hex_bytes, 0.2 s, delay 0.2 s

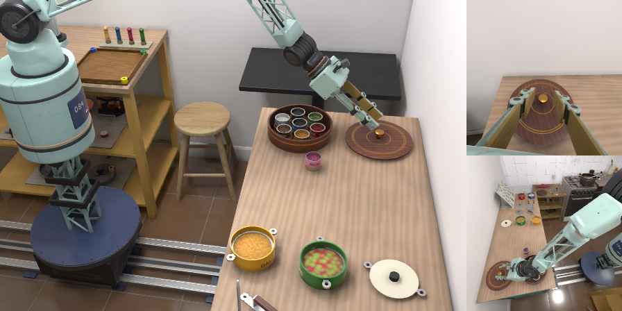R 431 960 1361, 72 62 -32, -41 0 -91, 51. Camera 1050, -3 63 78, 100 4 0

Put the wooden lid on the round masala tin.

7AD8088A3800800800B51
